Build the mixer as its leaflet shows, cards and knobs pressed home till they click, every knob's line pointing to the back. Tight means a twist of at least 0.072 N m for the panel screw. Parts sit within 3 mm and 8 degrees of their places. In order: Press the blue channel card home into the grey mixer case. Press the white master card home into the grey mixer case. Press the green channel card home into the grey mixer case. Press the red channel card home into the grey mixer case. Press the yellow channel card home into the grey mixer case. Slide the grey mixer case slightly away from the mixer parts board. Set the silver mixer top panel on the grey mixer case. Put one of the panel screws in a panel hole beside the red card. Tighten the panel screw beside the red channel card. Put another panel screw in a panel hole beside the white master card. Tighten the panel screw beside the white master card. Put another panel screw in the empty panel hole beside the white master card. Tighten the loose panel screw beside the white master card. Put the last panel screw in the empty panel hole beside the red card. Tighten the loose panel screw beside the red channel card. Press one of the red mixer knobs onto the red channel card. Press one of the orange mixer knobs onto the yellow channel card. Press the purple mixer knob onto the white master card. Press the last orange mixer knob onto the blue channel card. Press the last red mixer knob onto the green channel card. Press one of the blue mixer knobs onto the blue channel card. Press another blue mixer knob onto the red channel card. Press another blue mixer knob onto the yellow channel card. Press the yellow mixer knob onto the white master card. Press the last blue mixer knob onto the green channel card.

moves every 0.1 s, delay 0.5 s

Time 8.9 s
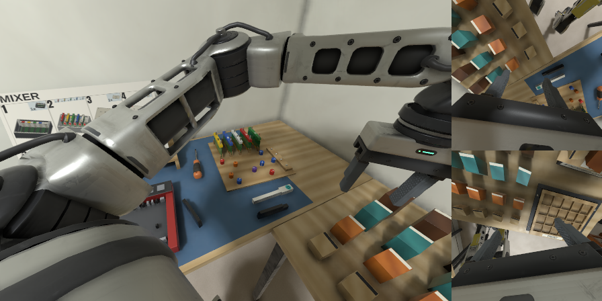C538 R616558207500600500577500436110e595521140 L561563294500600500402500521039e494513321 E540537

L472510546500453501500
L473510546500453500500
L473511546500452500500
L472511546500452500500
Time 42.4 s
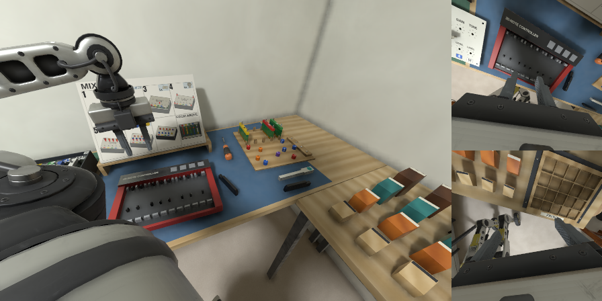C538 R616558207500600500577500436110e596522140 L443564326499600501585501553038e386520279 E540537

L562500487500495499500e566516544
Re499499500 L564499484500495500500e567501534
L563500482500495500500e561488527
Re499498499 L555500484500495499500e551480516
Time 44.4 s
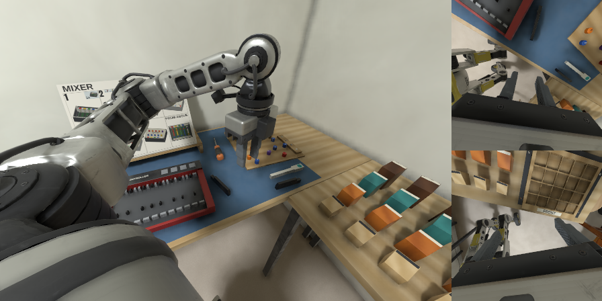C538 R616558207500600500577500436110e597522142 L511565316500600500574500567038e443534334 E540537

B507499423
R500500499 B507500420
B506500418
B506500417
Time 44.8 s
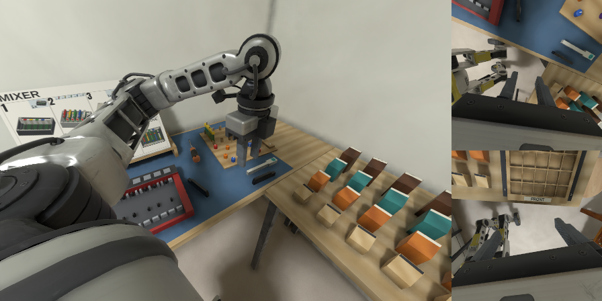C538 R616558207500600500577500436110e597521143 L511565316500600500574500567038e442534333 E540537

B507499418
B507499419
B506499422
B506500425
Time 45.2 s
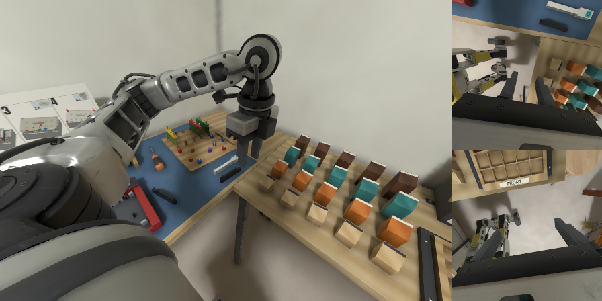C538 R616558207500600500577500436110e597521143 L511565316500600500574500567038e442534333 E540537

B506500430
R500500501 B505500436
B504500442
L499500500 B504500449
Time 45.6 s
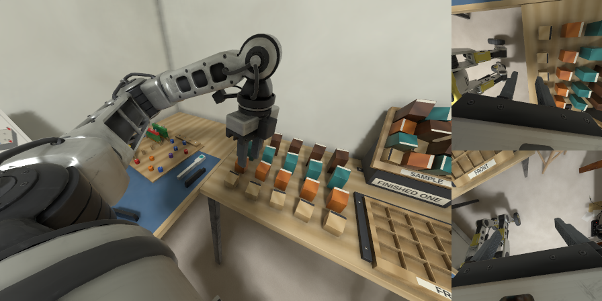C538 R616558207500600500577500436110e595521140 L511565316500600500574500567038e446534335 E540537

B504500457
R500500501 B503500466
B502500475
B501500485
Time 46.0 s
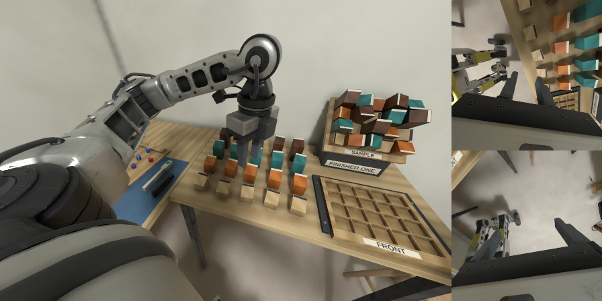C538 R616558207500600500577500436110e595521140 L511565316500600500574500567038e446534335 E540537

R500500501 L499500500
B495500503
B486500512
B475499520
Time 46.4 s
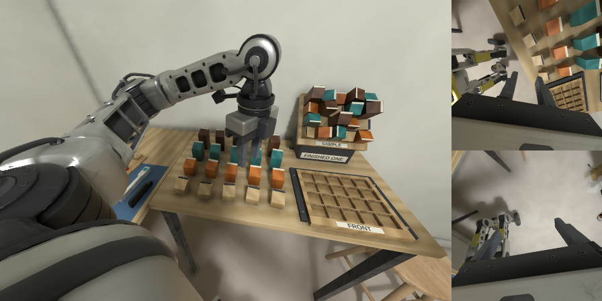C538 R616558207500600500577500436110e596521141 L511565316500600500574500567038e444534334 E540537

B465499528
L499499499500499500500 B456499536
R499500500 L498499500 B449498542
B443497547
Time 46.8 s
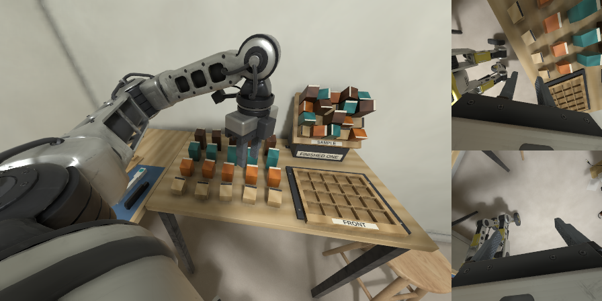C538 R616558207500600500577500436110e595522140 L511565316500600500574500567038e445534334 E540537

R500500500 B437497551
L500500499 B433497555
B431496556
R500499500 B431496557
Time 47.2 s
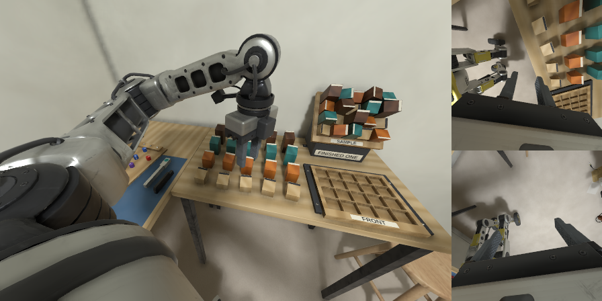C538 R616558207500600500577500436110e596522141 L511565316500600500573500568038e449534337 E540537

B432496556
B435497554
B439497550
B445498546
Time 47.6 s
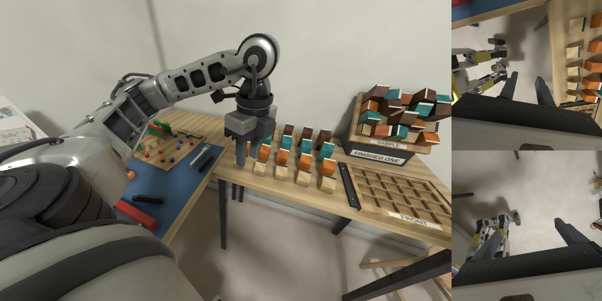C538 R616558207500600500577500436110e597522141 L510565316500600500573500568038e450534338 E540537

B452498540
B460499533
B468499526
R501501500 B478500518
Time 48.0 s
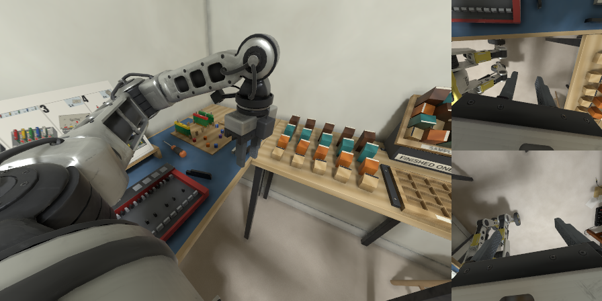C538 R616558207500600500577500436110e597522141 L510565316500600500573500568038e445534335 E540537

R501501499 L502500500 B488500510
B499500503
B509500500
L501501501 B518500499
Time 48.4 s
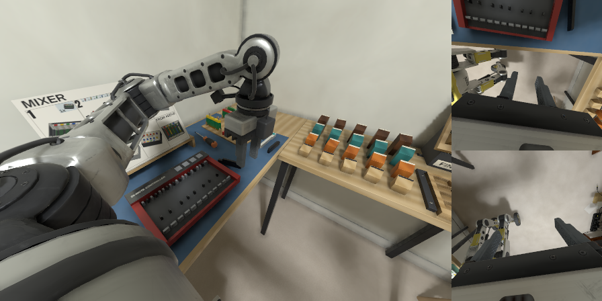C538 R616558207500600500577500436110e597522141 L510565316500600500573500568038e447534336 E540537

B527500500
R500500501 B536500500
B544500500
B551500500
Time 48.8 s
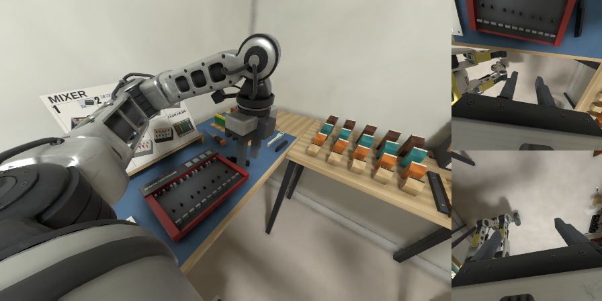C537 R616558207500600500577500436110e596522140 L511565316500600500573500568038e445534334 E540537

B557500500
B562500500
B566500500
B569500500
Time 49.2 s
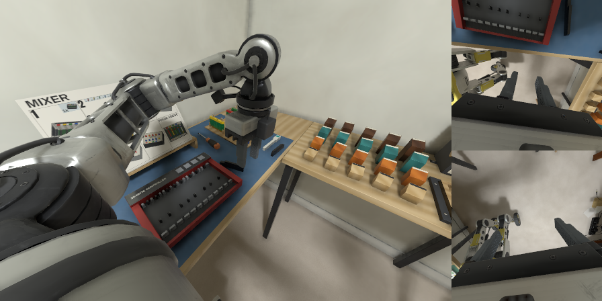C538 R616558207500600500577500436110e596522141 L511565316500600500573500568038e445534335 E540537

B570500500
B570500500
B569500500
B567500500
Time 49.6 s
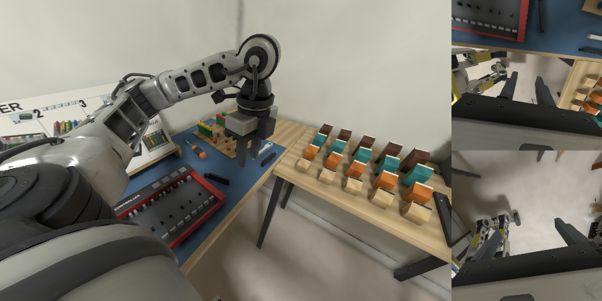C538 R616558207500600500577500436110e596522141 L511565316500600500573500568038e445534335 E540537

B563500500
B558500500
B552500500
B545500500
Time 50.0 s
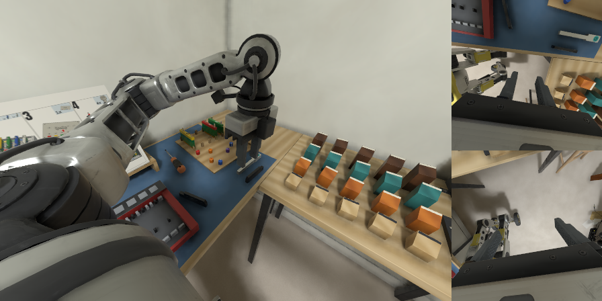C538 R616558207500600500577500436110e593522138 L511565316500600500573500568038e443534332 E540537

B538500500
B529500500
B520500500
B510500500
